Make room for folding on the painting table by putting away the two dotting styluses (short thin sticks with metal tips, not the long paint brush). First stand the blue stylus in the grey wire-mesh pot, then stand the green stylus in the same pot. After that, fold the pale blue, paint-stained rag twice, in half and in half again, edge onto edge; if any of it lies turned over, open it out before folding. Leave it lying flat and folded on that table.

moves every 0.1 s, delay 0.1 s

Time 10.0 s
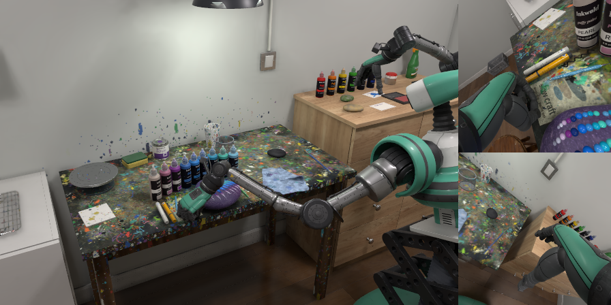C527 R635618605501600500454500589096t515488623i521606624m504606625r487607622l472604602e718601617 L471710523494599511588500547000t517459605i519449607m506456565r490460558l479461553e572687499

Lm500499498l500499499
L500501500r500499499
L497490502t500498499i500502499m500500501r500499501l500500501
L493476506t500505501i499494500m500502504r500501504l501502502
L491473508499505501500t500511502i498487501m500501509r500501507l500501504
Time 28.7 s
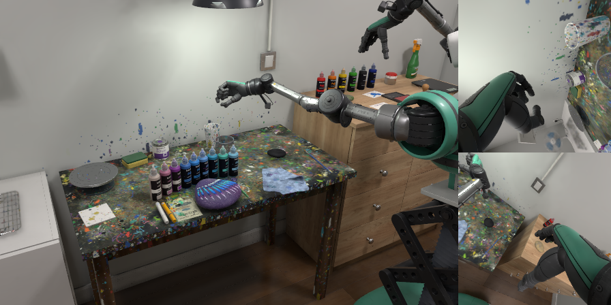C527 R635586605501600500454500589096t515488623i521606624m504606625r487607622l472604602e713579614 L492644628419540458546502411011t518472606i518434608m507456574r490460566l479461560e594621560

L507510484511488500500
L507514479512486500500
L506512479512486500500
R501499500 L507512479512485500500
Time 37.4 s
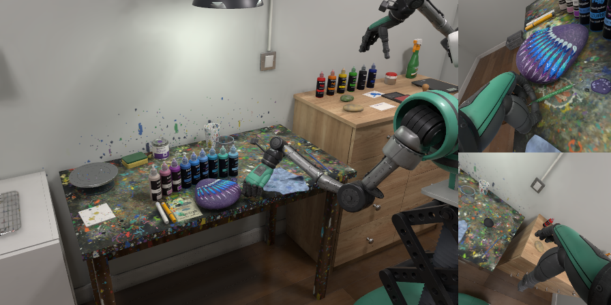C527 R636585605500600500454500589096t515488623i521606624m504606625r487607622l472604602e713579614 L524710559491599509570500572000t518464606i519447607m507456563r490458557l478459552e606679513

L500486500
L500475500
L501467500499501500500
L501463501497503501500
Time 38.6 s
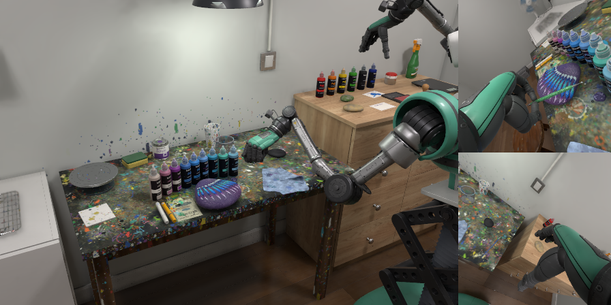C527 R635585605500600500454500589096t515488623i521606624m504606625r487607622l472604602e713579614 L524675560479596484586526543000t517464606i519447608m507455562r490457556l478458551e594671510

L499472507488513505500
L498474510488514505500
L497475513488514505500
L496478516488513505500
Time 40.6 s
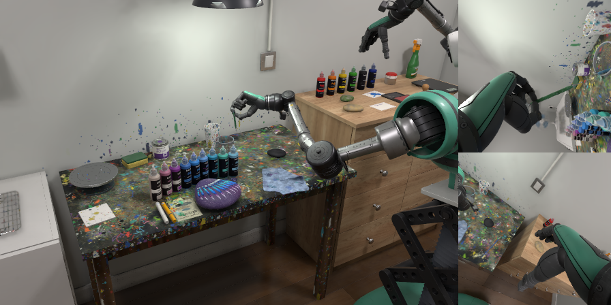C527 R635585605500600500454500589096t515488623i521606624m504606625r487607622l472604602e713579614 L506645604417545467551538423000t517464606i519447608m507455562r490457556l478458551e579650520

L489505525488514505500
L489506526488514505500t501495498i501507495
L490506525489514505500
L491506523490513505500
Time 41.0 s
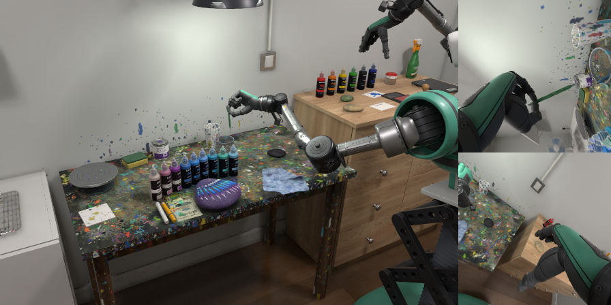C527 R635585605500600500454500589096t515488623i521606624m504606625r487607622l472604602e713579614 L500647615408533478532526409000t518464606i519447608m507455562r490457556l478458551e579648524

L491505520491512504500
L495503512494507502500
L499501504498503501500
hold
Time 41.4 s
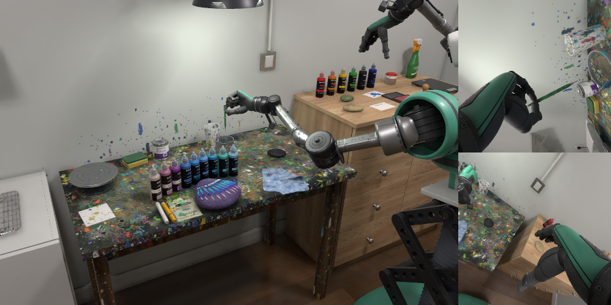C527 R635585605500600500454500589096t515488623i521606624m504606625r487607622l472604602e713579614 L497649623405527486519516403000t518464606i519447608m507455562r490457556l478458551e579645528

hold
L500511501
L501523503501500499500
L501531504
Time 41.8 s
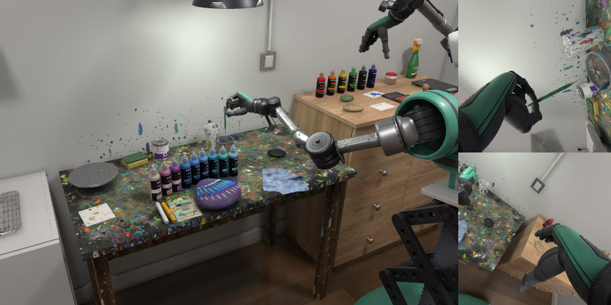C527 R635585605500600500454500589096t515488623i521606624m504606625r487607622l472604602e713579614 L497652623405527487518516403000t518464606i519447608m507455562r490457556l478458551e579646528

L501534504
L501535504
L501535503e506507507
L502533503
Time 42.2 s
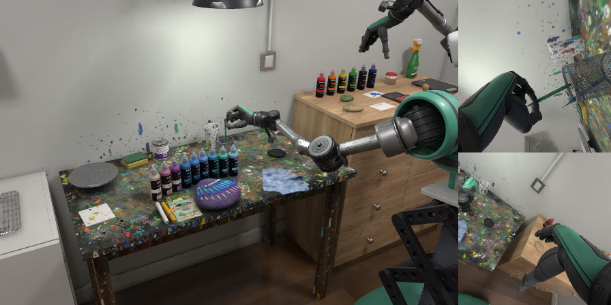C527 R635585605500600500454500589096t515488623i521606624m504606625r487607622l472604602e713579614 L498667625405527487518517403000t518464606i519447608m507455562r490457556l478458551e583650530

L501529503500500499500
L501524503
L501517502
L501509501
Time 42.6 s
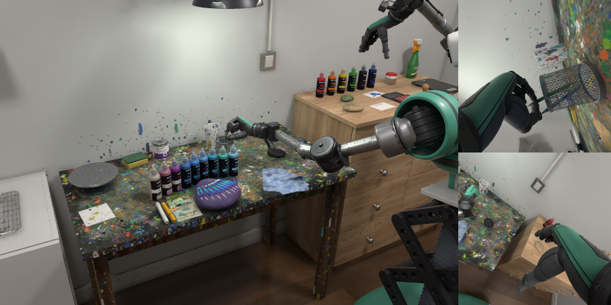C527 R635585605500600500454500589096t515488623i521606624m504606625r487607622l472604602e713579614 L498679626405528487518516403000t518464606i519447608m507455562r490457556l478458551e586653534

hold
L500500500501500500500
hold
hold
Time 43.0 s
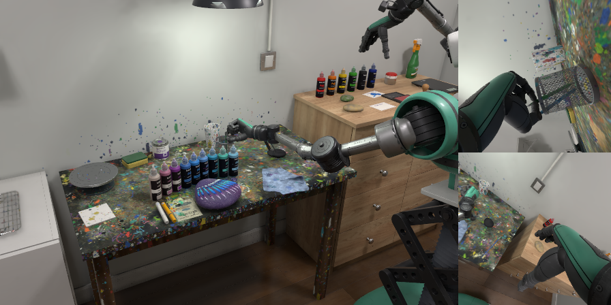C527 R635585605500600500454500589096t515488623i521606624m504606625r487607622l472604602e713579614 L498681626405528487518517403000t518464606i519447608m507455562r490457556l478458551e586653535

Lt500496499i501505497
L500499499t500499500i500502499
Lt500501500i500499500
Lt500502500
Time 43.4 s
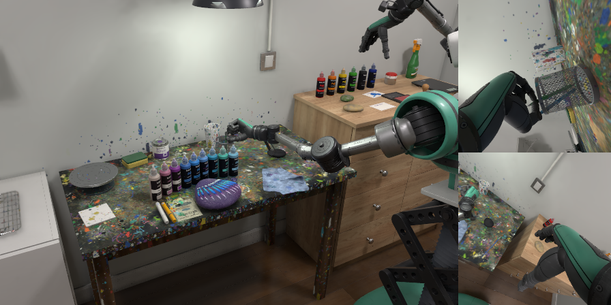C527 R635585605500600500454500589096t515488623i521606624m504606625r487607622l472604602e713579614 L498681626405528487518517403000t518464606i519447608m507455562r490457556l478458551e586653535

Lt500502500i500498500
Lt500503500i499497500
Lt500506501i499491500m500501504r500502502l500501501
Lt499510502i498488500m500502507r500502506l501502505
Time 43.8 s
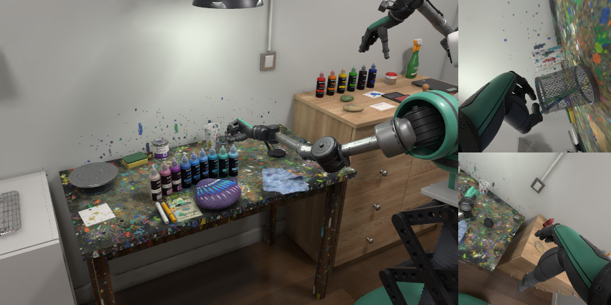C527 R635585605500600500454500589096t515488623i521606624m504606625r487607622l472604602e713579614 L498681626405528487518517403002t518467606i519444608m507455563r490457556l478458551e586653535

Lt500507501i499490500m500502507r500500505l500501504
Lt499502499m499500506r500501503l501502504
Lt500499499m499499505r500500502l501502503
Lt500499499r500500503l501501503
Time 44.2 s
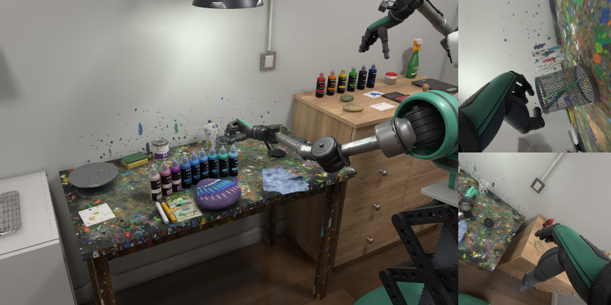C527 R635585605500600500454500589096t515488623i521606624m504606625r487607622l472604602e713579614 L498681626405528487518517403014t517474607i517433608m506457571r490459561l478461556e586653535

Lr500499503
Lm500500501r500500502
L501498500r500500502l500500501
L504494500r500501501l500500501
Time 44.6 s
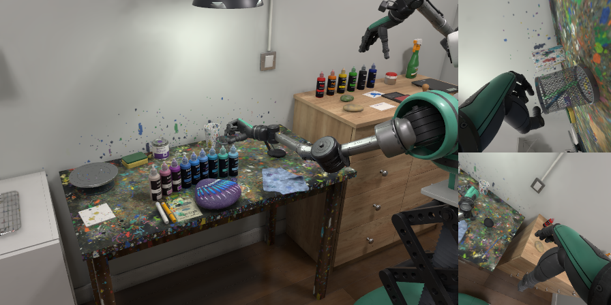C527 R635585605500600500454500589096t515488623i521606624m504606625r487607622l472604602e713579614 L498680626405528487518517403014t517474606i517433608m506457574r490459565l479461558e586653535

L507488501r500501501
L509483501
L511478500
L512473501
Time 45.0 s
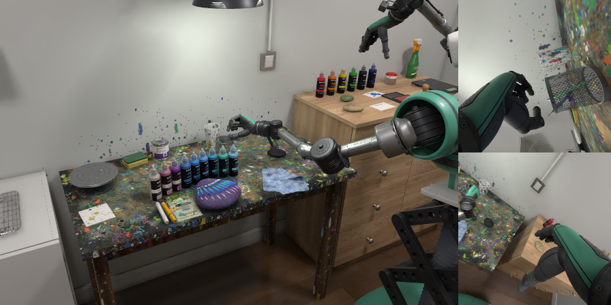C527 R635585605500600500454500589096t515488623i521606624m504606625r487607622l472604602e713579614 L501675627405528487518517403014t517474606i517433608m506457574r490460566l479461559e585653533

L510470501
L507470501
L504475501
L502485500
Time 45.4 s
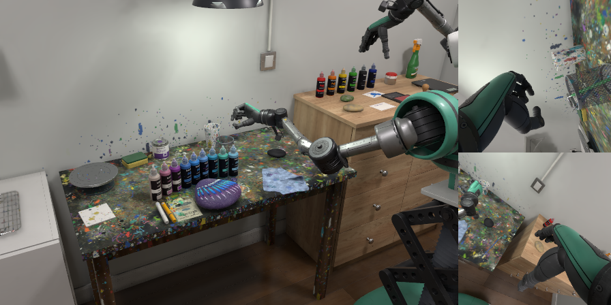C527 R635585605500600500454500589096t515488623i521606624m504606625r487607622l472604602e713579614 L505662627405528487518517403014t517474606i517433608m506457574r490460566l479461559e583652530

hold
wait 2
Lt500501501i499499502
Lt501506509i498491511
Lt500519517i497477517
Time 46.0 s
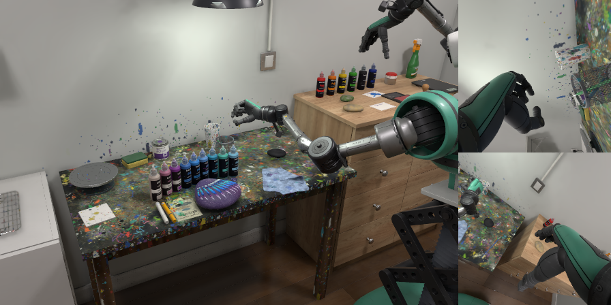C527 R635585605500600500454500589096t515488623i521606624m504606625r487607622l472604602e713579614 L505660627405528487518517403014t517474607i517432608m506457574r490460566l479461559e582651530

Lt499530516i498470513
Lt500531507i500477504
Lt498519499i501486498
Lt498509498
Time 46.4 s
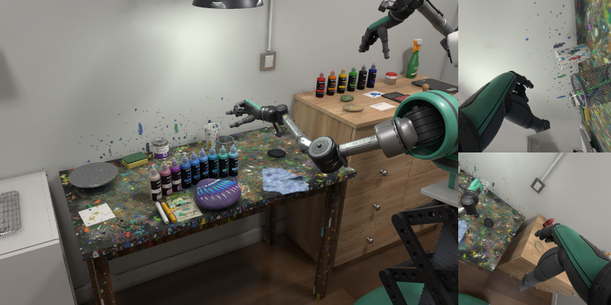C527 R635585605500600500454500589096t515488623i521606624m504606625r487607622l472604602e713579614 L505660627405528487518517403060t517504625i514401625m506457574r490460566l479461559e582651530

hold
hold
hold
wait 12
L508504492498504493500t500495501i500504501
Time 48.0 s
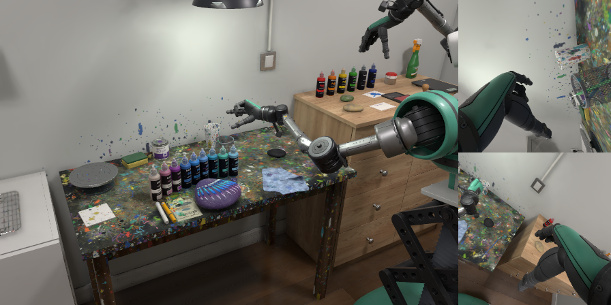C527 R635585605500600500454500589096t515488623i521606624m504606625r487607622l472604602e713579614 L505660627405528487518517403072t515512623i515395623m506457574r490460566l479461559e582651530

L517508484496507487500t500488502i500513502
L520510479495509485500t500484501i500518502e487494466
L521510480495509484500t500487500i500515500e487490468
L521511481495509484500t500490500i500511500
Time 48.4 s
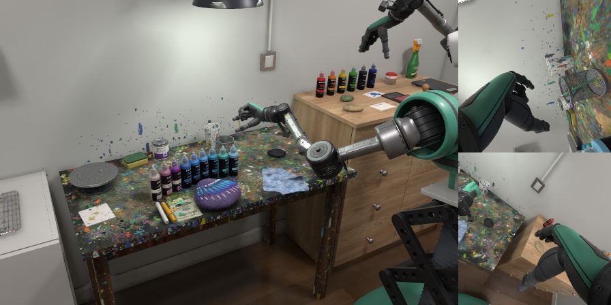C527 R635585605500600500454500589096t515488623i521606624m504606625r487607622l472604602e713579614 L512664621410544495510510401050t515499625i515410626m506457574r490460566l479461559e579650520

L521512481495509484500t500489500i500511500
L520511481495508484500t500486500i500513500
L520510481495508484500t500488500i500507500
L520510481496508484500t500492500i500505500
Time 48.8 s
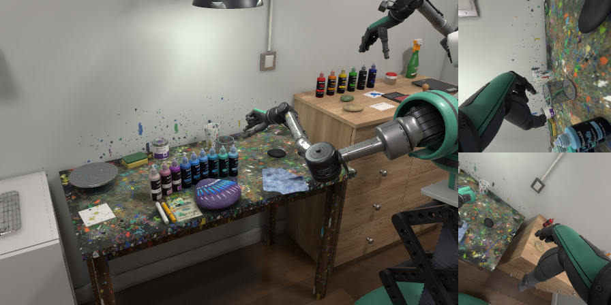C527 R635585605500600500454500589096t515488623i521606624m504606625r487607622l472604602e713579614 L522670614422563502499501400029t515484625i515425625m506457574r490460566l479461559e575646508

L519510481496508483500t500501500i500504500
L519511481495509483500t501496499i501510499m500500498r500500498l500499499
L519511481495509484500t500501500i500501500m500500501r499500500l500500501
L519511481495509484500t500495499i500503499m501500500l501500500
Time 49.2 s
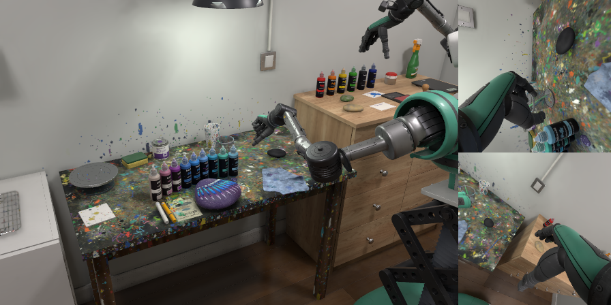C527 R635585605500600500454500589096t515488623i521606624m504606625r487607622l472604602e713579614 L531675606440580506486497401020t516479624i516432625m506457573r490460565l479461559e573641499

L520511482495509484500t499499500i499496500m500500501r500500501l500500501
L519511482496508483500
L519511482496508483500
L519512482495509484500
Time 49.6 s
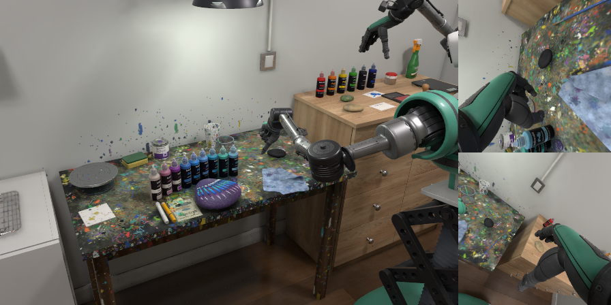C527 R635585605500600500454500589096t515488623i521606624m504606625r487607622l472604602e713579614 L540680598461592507472496404020t515478624i515428625m506457574r490460566l478461560e573637493

L519512482495509484500
L518511482495508484500
L518512482495508484500
L518512483496508485500
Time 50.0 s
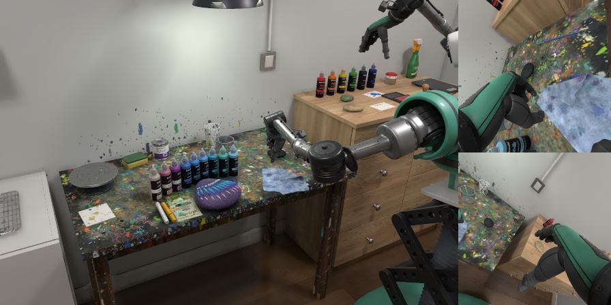C527 R635585605500600500454500589096t515488623i521606624m504606625r487607622l472604602e713579614 L550686590484599504459497409021t515478624i515428625m506457574r490460566l478461560e573636490

L516511485496507487500
L509506491497504492500
L504502497499502497500
hold
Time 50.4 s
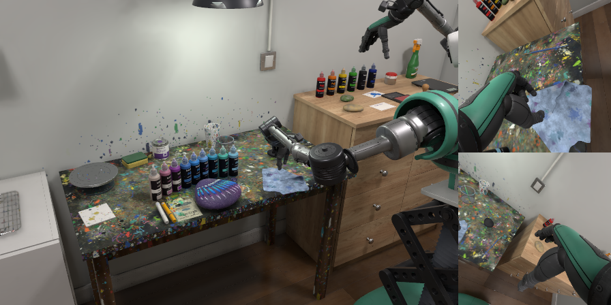C527 R635585605500600500454500589096t515488623i521606624m504606625r487607622l472604602e713579614 L556690585500600500451500413021t515478624i515428625m506457574r490460566l478461560e573637489

hold
L500513500
L501526500499499500500
L502530500
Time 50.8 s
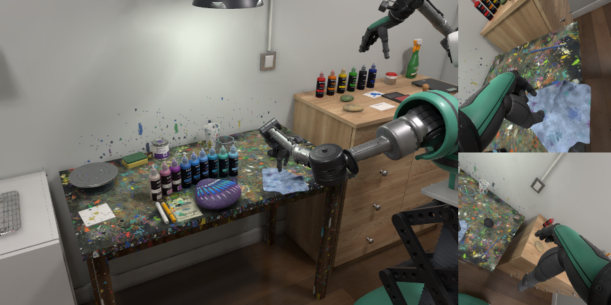C527 R635585605500600500454500589096t515488623i521606624m504606625r487607622l472604602e713579614 L556694585500600500451500413021t515478624i515428625m506457574r490460566l478461560e574638489

L502526500
L502520500
L502514499
L501508499
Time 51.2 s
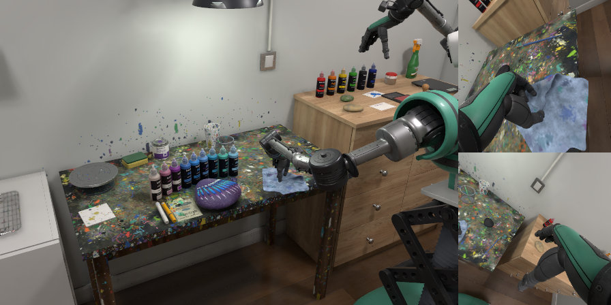C527 R635585605500600500454500589096t515488623i521606624m504606625r487607622l472604602e713579614 L556704585500600500452500413021t515478624i515428625m506457574r490460566l478461560e575642491

hold
Li500500501
Lt501497500i501502500
Lt501491499i501508499m500500498r500500498l501500498
Lt502479495i503518495m500500497r500500497
